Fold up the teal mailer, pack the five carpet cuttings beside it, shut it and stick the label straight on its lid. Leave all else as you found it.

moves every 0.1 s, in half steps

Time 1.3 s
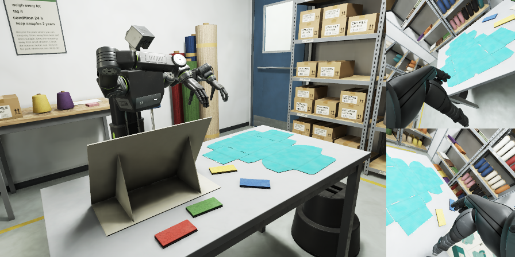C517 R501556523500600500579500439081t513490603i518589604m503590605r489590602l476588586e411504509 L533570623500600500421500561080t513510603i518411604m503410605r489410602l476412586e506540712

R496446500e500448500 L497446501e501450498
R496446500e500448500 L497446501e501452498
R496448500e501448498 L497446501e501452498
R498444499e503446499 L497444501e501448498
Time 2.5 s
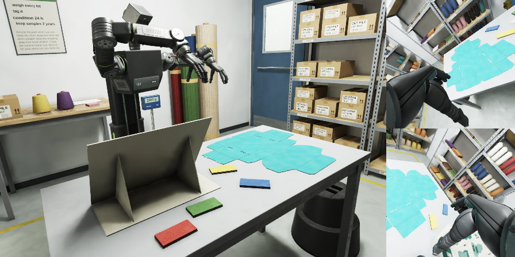C517 R501529523500600500579500439081t513490603i518589604m503590605r489590602l476588586e411477509 L533544623500600500421500561080t513510603i518411604m503410605r489410602l476412586e506513712

R498446499e503448499 L498446499e503450497
R496444500e503446499 L498444499e501448498
R496448500e503446499 L497448501e500444500
R496458500e503452499 L497458501e499448502
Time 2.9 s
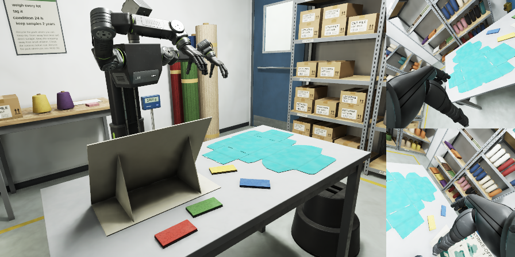C517 R501521523500600500579500439081t513490603i518589604m503590605r489590602l476588586e411469509 L533536623500600500421500561080t513510603i518411604m503410605r489410602l476412586e506505712

R496472500e503466499 L497472501e500464500
hold
hold
hold
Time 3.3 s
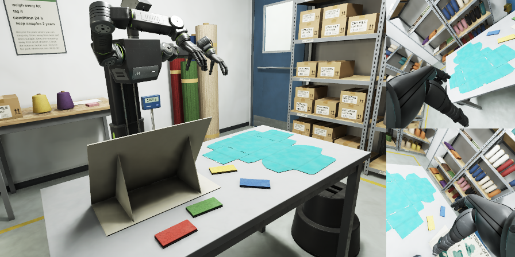C517 R501518523500600500579500439081t513490603i518589604m503590605r489590602l476588586e411465509 L533533623500600500421500561080t513510603i518411604m503410605r489410602l476412586e506500712

hold
hold
B501503499
B504510496
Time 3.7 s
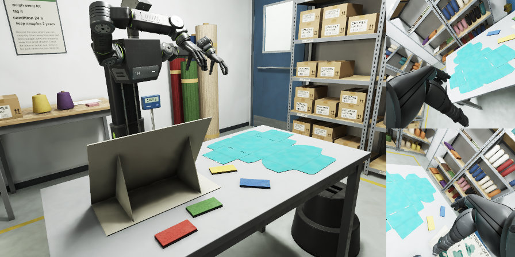C517 R501518523500600500579500439081t513490603i518589604m503590605r489590602l476588586e412465509 L534532623500600500421500561080t513510603i518411604m503410605r489410602l476412586e506500712

B508518493
B512526490
R508500506 B516533488
B519540485
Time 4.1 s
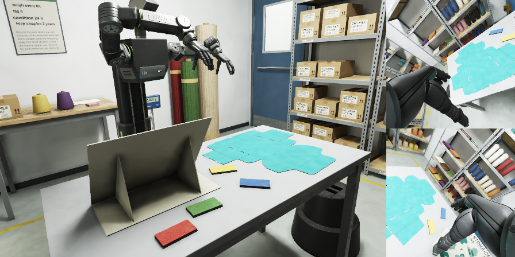C517 R510518526500600500577500436081t513490603i518589604m503590605r489590602l476588586e419465514 L546532625500600500423500564080t513510603i518411604m503410605r489410602l476412586e519500715

B522546483
B524551481
B526555479
B528558478
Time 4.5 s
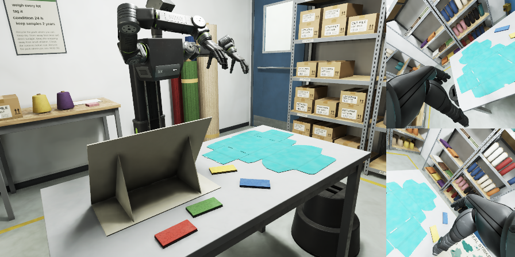C517 R526518531500600500573500432081t513490603i518589604m503590605r489590602l476588586e434465524 L568532628500600500427500568080t513510603i518411604m503410605r489410602l476412586e545500719

B529560477
B529561477
B529561477
B528559478
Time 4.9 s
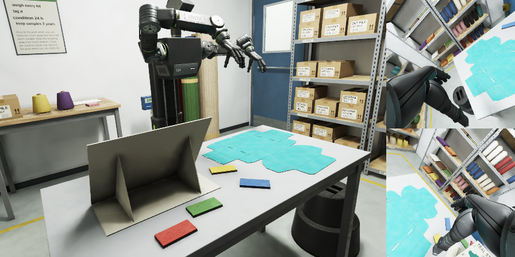C517 R546518536500600500568500427081t513490603i518589604m503590605r489590602l476588586e453465535 L595532630500600500432500573080t513510603i518411604m503410605r489410602l476412586e578500722

B527556479
B525553480
B523549481
B520543484
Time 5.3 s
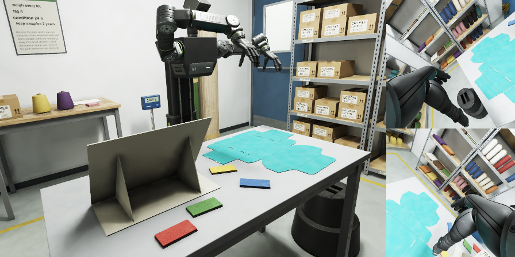C517 R563518539500600500564500423081t513490603i518589604m503590605r489590602l476588586e470465544 L617532629500600500436500577080t513510603i518411604m503410605r489410602l476412586e606500722

B517536486
B514530489
B510522492
B506514495
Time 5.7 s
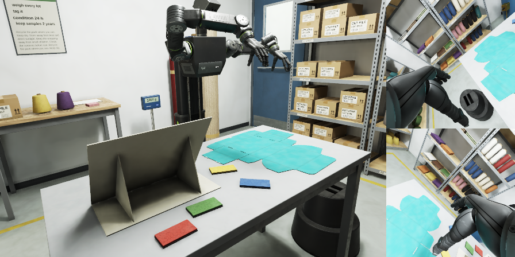C517 R572518540500600500561500421081t513490603i518589604m503590605r489590602l476588586e480465548 L629533629500600500439499579080t513510603i518411604m503410605r489410602l476412586e623500722

B503506497
L491496501
hold
hold
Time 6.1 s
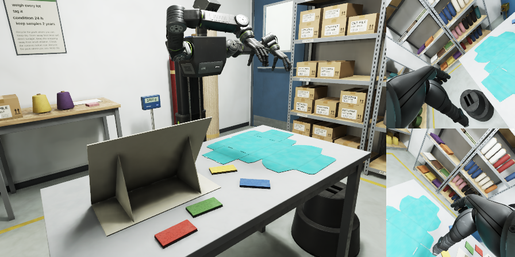C517 R571517539500600500561500421081t513490603i518589604m503590605r489590602l476588586e481465549 L628532628500600500439500579080t513510603i518411604m503410605r489410602l476412586e625500722

hold
hold
hold
hold
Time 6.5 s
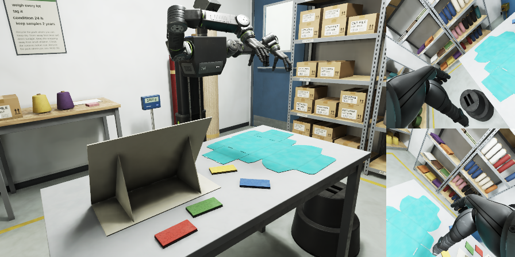C517 R572518540500600500561500421081t513490603i518589604m503590605r489590602l476588586e482465549 L629532629500600500439500579080t513510603i518411604m503410605r489410602l476412586e625499722

hold
hold
R498502506503500499500
R505512519514500497500
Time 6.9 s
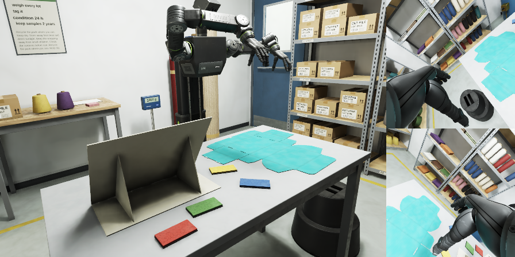C517 R572518540500600501561501421081t513490603i518589604m503590605r489590602l476588586e482465549 L629532629500600500439500579080t513510603i518411604m503410605r489410602l476412586e625499722

R511526541530502491500
R519540567551504487500
R525546593571506480500
R530546617594512477500
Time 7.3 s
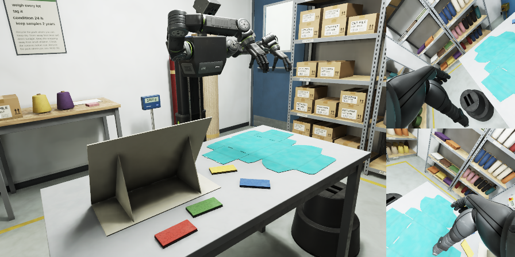C517 R576524552508596528560518422081t513490603i518589604m503590605r489590602l476588586e483469547 L629532629500600500439500579080t513510603i518411604m503410605r489410602l476412586e625499722

R534534639616520473500
R539512647638530472500
R543482640655540473500
R545450615672552478500e488624482
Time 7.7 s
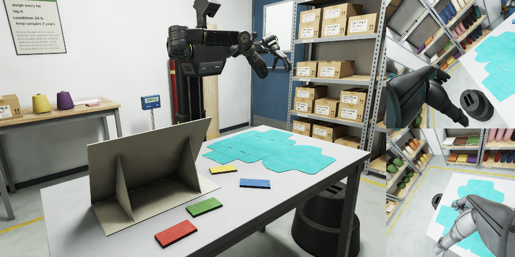C517 R584525576529551581555561443081t513490603i518589604m503590605r489590602l476588586e483484543 L629532629500600500439500579080t513510603i518411604m503410605r489410602l476412586e625499722

R545424569687564484500e479632489
R542412509700576494500e464642498
R534424441711584505500e457650508
R522456372720590515500e444650520
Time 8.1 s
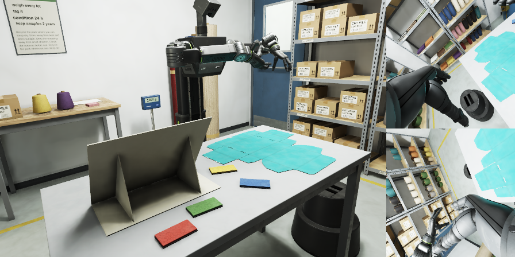C517 R592509578563460566547588509081t513490603i518589604m503590605r489590602l476588586e479504542 L629532629500600500439500579080t513510603i518411604m503410605r489410602l476412586e625499722

R501512318724594526500e437648532
R476580285725594537500e425642544
R445652283724592545500
R412710304721590548500
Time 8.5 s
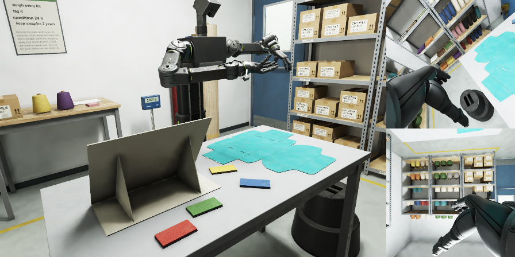C517 R590520543582456463556543571081t513490603i518589604m503590605r489590602l476588586e468526547 L629532628500600500439500579080t513510603i518411604m503410605r489410602l476412586e625499722

R386746345713588552500e416604569
R368754392704584552500e424592572
R361740443691576553500e440586574
R368704487672564551500e459578572
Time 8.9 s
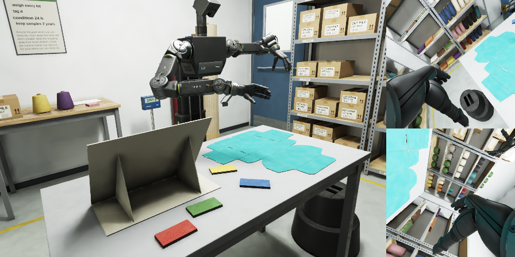C517 R569561523554544428583487554081t513490603i518589604m503590605r489590602l476588586e456540557 L628532629500600500439500579080t513510603i518411604m503410605r489410602l476412586e625499722

R385656520650548546500e475572568
R402608541630532538500e491564561
R419568552609518529500e501556555
R431540555591508521500e505548550
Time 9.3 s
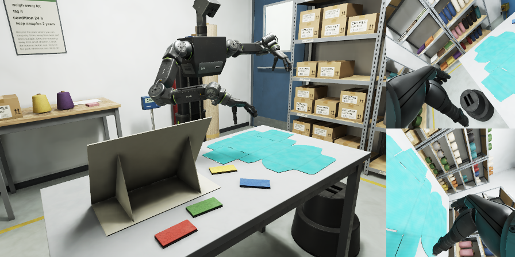C517 R554580530530590469594477524081t513490603i518589604m503590605r489590602l476588586e452551567 L629532629500600500439500579080t513510603i518411604m503410605r489410602l476412586e625500722

R441522551574502514500e506540542
R453510545559498510500e507532535
R463504536543496505500e506522527
R474500526529496504500e504514517
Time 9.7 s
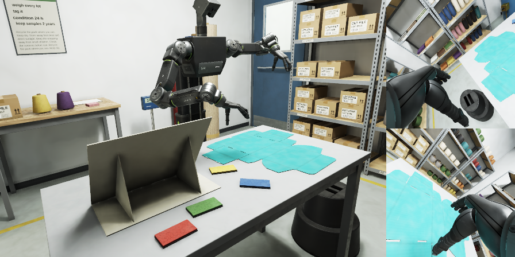C517 R546582538526597499595475517081t513490603i518589604m503590605r489590602l476588586e453556573 L628532629500600500439500579080t513510603i518411604m503410605r489410602l476412586e625500722

R485500515517498501500
hold
hold
hold
R497498501
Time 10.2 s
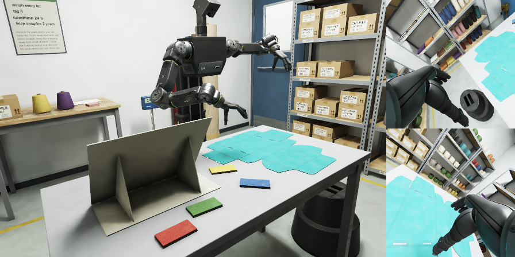C517 R545582540526597505595474516081t513490603i518589604m503590605r489590602l476588586e453557575 L628532629500600500439500579080t513510603i518411604m503410605r489410602l476412586e625500722

hold
hold
hold
hold
R497498503
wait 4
L496504498500502500500
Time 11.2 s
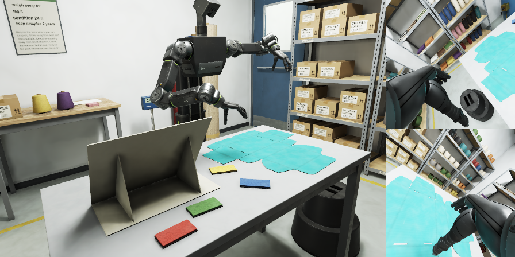C517 R545582540526597504595474516081t513490603i518589604m503590605r489590602l476588586e453557575 L628532629500600500439500579080t513510603i518411604m503410605r489410602l476412586e625500722

L491514490500508500500
L482532475497518501500
L470554459495530502500e508576471
L457574443490540502500e502608460
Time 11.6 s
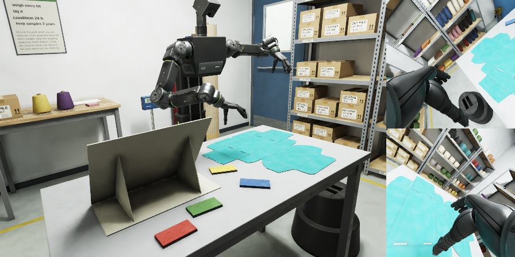C517 R545582540526597504595474516081t513490603i518589604m503590605r489590602l476588586e453557575 L626536625499600500446500584080t513510603i518411604m503410605r489410602l476412586e626505719

L440594431486548503500e490638452
L424606424482552501500e469662450
L407616423478552500500e444678452
L394618427472548499500e409688455
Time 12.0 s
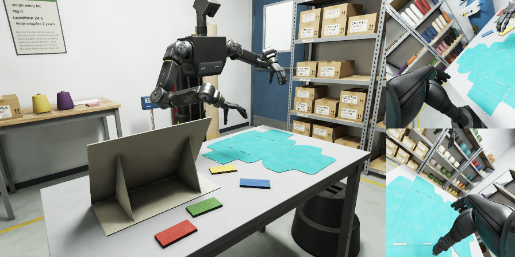C517 R545582540526597504595474516081t513490603i518589604m503590605r489590602l476588586e453557575 L616552613497600492470507595080t513510603i518411604m503410605r489410602l476412586e623529711

L386616432470542498500e378686461
L382610439469534496500e347674467
L385600449470526494500e325652473
L391588460473516491500e311626480
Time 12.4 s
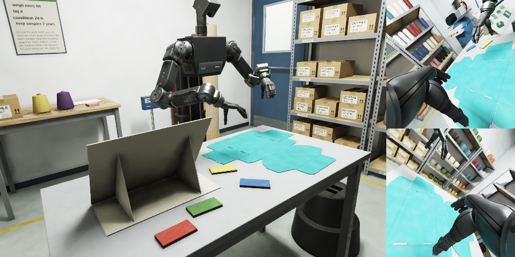C517 R545582540526597504595474516081t513490603i518589604m503590605r489590602l476588586e453557575 L598570603495597477491522597080t513510603i518411604m503410605r489410602l476412586e602557706

L401576471478508491500e311596485
L413562480485502489500e321568487
L429550487489500491500e342544487
L447538493492498492500e372526489
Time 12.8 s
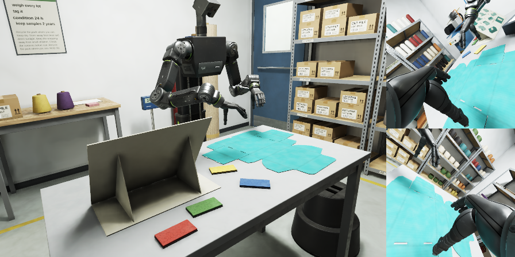C517 R545582540526597505595474516081t513490603i518589604m503590605r489590602l476588586e453557575 L584581598498595468496532595080t513510603i518411604m503410605r489410602l476412586e573570704

L465526496496498494500e408514491
L478514500
hold
hold
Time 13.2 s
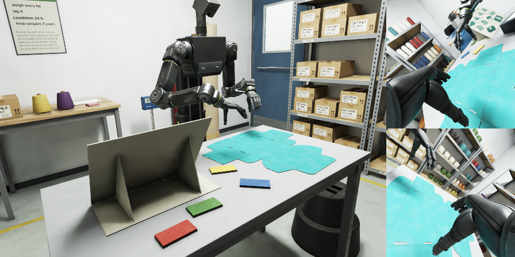C517 R545582540526597505595474516081t513490603i518589604m503590605r489590602l476588586e453557575 L579585598501594466496534594080t513510603i518411604m503410605r489410602l476412586e562571703

hold
R499498502
hold
hold
hold
hold
L500498504
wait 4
Li499500500m500506500r500501500
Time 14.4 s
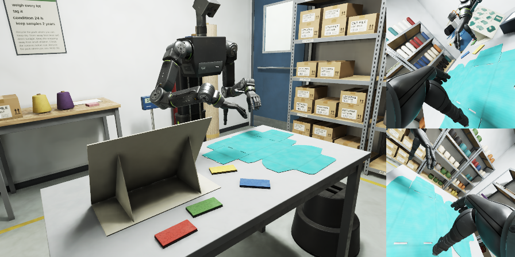C517 R545582540526597505595474516081t513490603i518589604m503590605r489590602l476588586e453557575 L579585598501594466496534594080t513510603i518411604m503411605r489410602l476412586e562571704

Li498500500m500528495r500517501l501507503
Li496500500m501547477r501544489l503531505
Li496500500m502543464r502553464l506551489
Lm503524466r502537457l505546465
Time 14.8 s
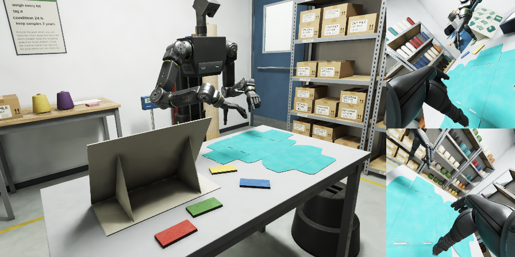C517 R545582540526597505595474516081t513490603i518589604m503590605r489590602l476588586e453557575 L579585598501594466496534594062t513510603i514411604m505460577r491462580l478456585e562571704

Lr501514468l505523460
Lm500502493l501504475
Lm500501495r500500497
Rt500495498i501507497m500509498r499507498l498504498 Lr500500498l500500498
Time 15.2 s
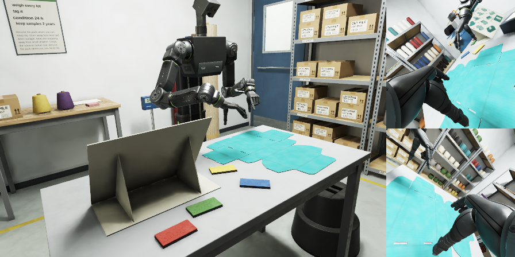C517 R545582540526597505595474516081t513489603i518589604m503590605r489590602l476588586e453557575 L579585598501594466496534594060t513511603i513412604m505463564r491467559l482467551e562571704

Rt501487494i501506497m500514496r498513495l497504497
Rt502485493i501506498m500513496r498513494l496503498 Lr500500498l500500499
Ri501506497m500509497r499512493l497503498
Rm500506498r499509494l497504497
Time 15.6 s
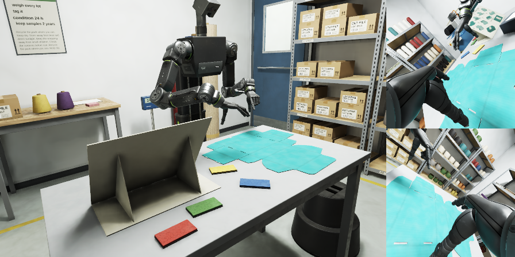C517 R545582540526597505595474516081t515476597i519597601m503605601r488606595l473591584e453557575 L579585598501594466496534594060t513511603i513412604m505464562r491467557l482467550e562571704

Ri501508496m500505499 Lr500500499
Ri501508495m500505499l499504497
Ri501508495m500503499l499504497
Ri501506495 Lr500499499
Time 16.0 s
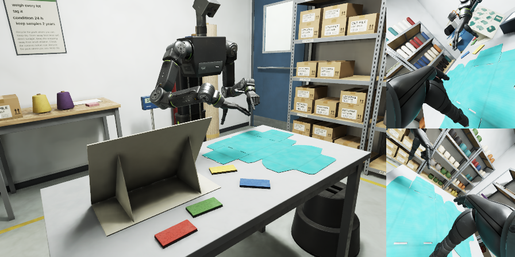C517 R545582540526597505595474516081t515476597i520606595m503611600r487610592l471595581e453557575 L579585598501594466496534594060t513511603i513412604m505464562r491467556l482467550e562571704

Rl499503497
Rl499503497
Ri500503498l499503497
hold
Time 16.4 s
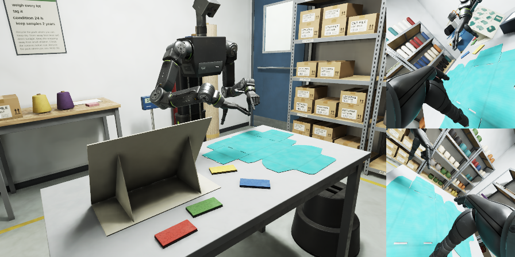C517 R545582540526597505595474516081t515476597i520607595m503611599r487610592l471596580e453557575 L579585598501594466496534594060t513511603i513412604m505464562r492466556l482467550e562571704

Rl499503497
Ri500500499l499503497
Rl499503497
Rl499503497
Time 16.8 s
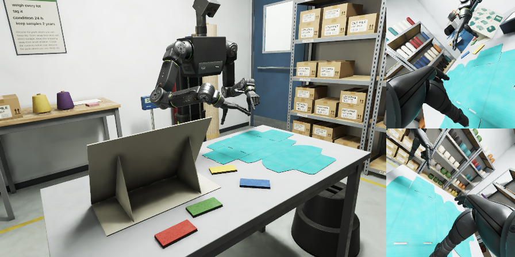C517 R545582540526597505595474516081t515476597i520608593m503611599r487610592l470598578e453557575 L579585598501594466496534594060t513511603i513412604m505464562r492466556l482467550e562571704

Ri500501500l499503496
R501498503i500499501l499503496
Ri500500501l499503496
hold
hold
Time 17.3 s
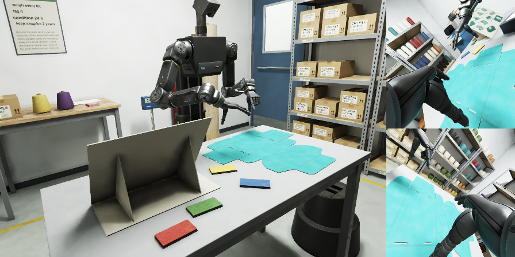C517 R545582540526597505595474516081t515476597i520608594m503611599r487610592l469600576e453557575 L579585598501594466496534594060t513511603i513412604m505464562r492466556l482467550e562571704

R519526506497492507500l499503496 L476526501506496501500t500495501i500506501e493500501
R537552509495482513500 L455552498513492501500t500491500i500511495e488500502
R554572512492476518500 L436574497519490502500t500489495i500512491e487500499
R559580514491472520500l499503496 L432584497523490503500t500487489i500509489e490502493
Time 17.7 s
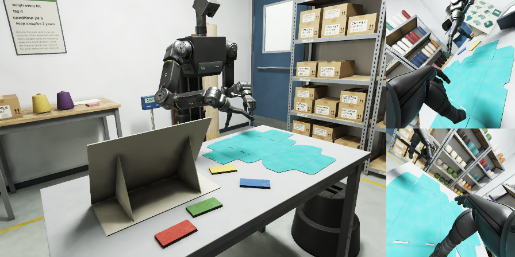C517 R550590541519598504595481525081t515476597i520608594m503611599r487610592l469601574e459558573 L573593597502596473492527596042t513500602i513426599m505464562r492466556l482467550e560571704

R561582515491472520500 L427586497523490503500t500488487i500508489e490504487
R561582515491472520500 L427586497523488503500t500493492i500503494e493506482
R561582515491472520500l498503496 L426586499523488503500t500496496i500503497e495506476
R557578514491474520500 L431580499523490503500t499500500i500499500e498506473
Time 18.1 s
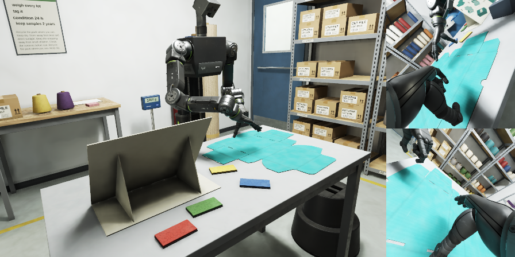C517 R560604542507600503591493540081t515476597i520608594m503611599r487610592l468603573e473558571 L561607597502599485485515598030t513490591i513431592m505464562r492466556l482467550e559572702

R541556511494480515500 L450558500517494501500t500496499i500504499r500500499l500500499e500504478
R523530508l499502497 L471532501t500500499i500502499r501500500l500500499e502502486
Lt500498499i500503499r500500499e503502493
Li500499500r500500501l500500501
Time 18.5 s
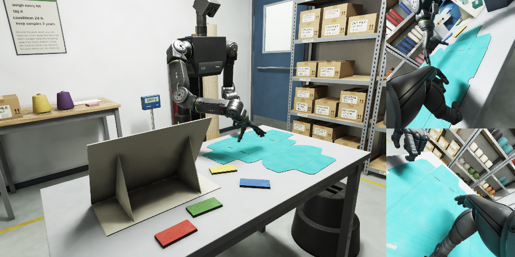C517 R564609543502600501589498546081t515476597i520608594m503611599r487610592l467604571e482557570 L557612597502600491483509598027t513489591i513434591m505464562r492466555l482467549e558573699

Ll500500501
hold
R501504503 L501502503
R507530505 L505514504e517500501
R510558507 L510526507e523498503
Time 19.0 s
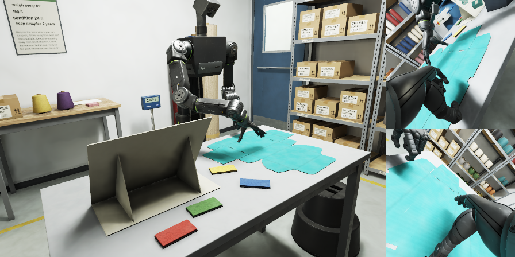C517 R564611543502600501589498546081t515476597i520608594m503611599r487610592l467604571e483557570 L557613597502600491484509598027t513488591i513433591m505464562r492466556l482467550e559573699

R512568507 L510528507e520498504
R510564507 L510522507e514498504
R505554504
R501544503
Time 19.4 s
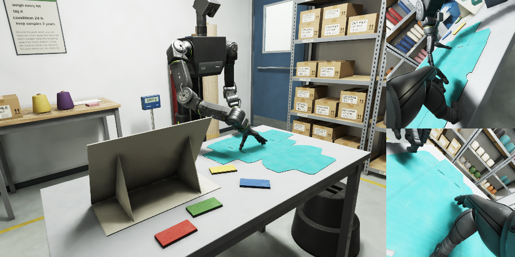C517 R566621544502600501589498546081t515475597i520608594m503611599r487610592l467604571e488558572 L558617598502600491484509598027t513488591i513433591m505464562r492466556l482467550e562572699

R499528502
R497524503499500502500t499499499
Rm500498502
Rt500501501m501496504
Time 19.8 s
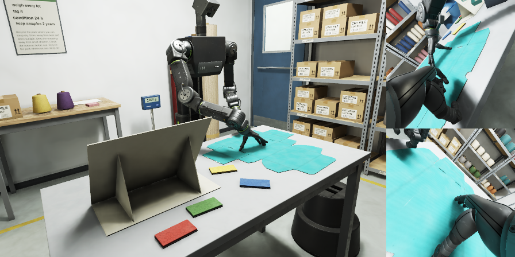C517 R566622544502600500589498546081t515472594i520608594m503613597r487610592l467605570e490557572 L558617599502600491484509598027t513488591i513433591m505464562r492466556l482467550e562572699

Rt498503502m501493505
Rt494505503m500491506
Rt492507503m500488507
hold
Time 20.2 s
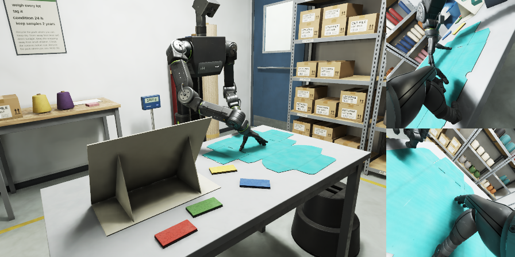C517 R566622544502600500589498546081t513473595i520608594m503614598r487610592l467605570e490557572 L558617599502600491484509598027t513488591i513433591m505464562r492466556l482467550e562572699

L502500496
L501502494
hold
L502502494
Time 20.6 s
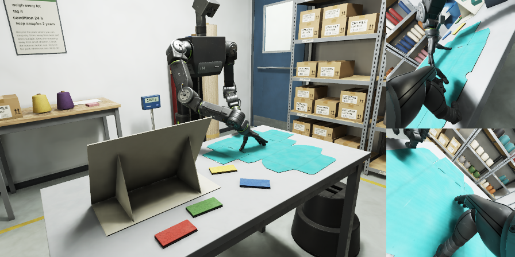C517 R566622544503600500589497546081t512473594i520608594m503613598r487610592l467605570e490558573 L558617598502600491484509598027t513488591i513433591m505464562r492466556l482467550e562572699

hold
hold
hold
R499522517 L503502512
R502522536 L506502527
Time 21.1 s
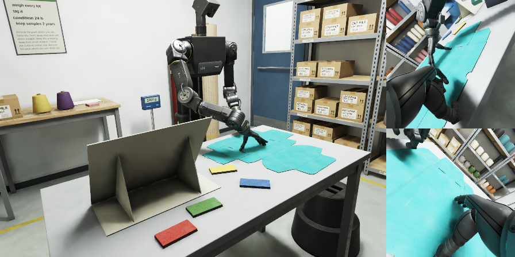C517 R566622544503600500589497545081t512473594i520608594m503613598r487610592l467605570e489558573 L558617598502600491484509598027t513488591i513433591m505464562r492466556l482467550e562572699

R505522554 L508502538
R509522567t487504501m505497501 L510502543499500502500
R511520572t490504501m510497501 L511502546
R511520572t491505501m510497501 L512502549
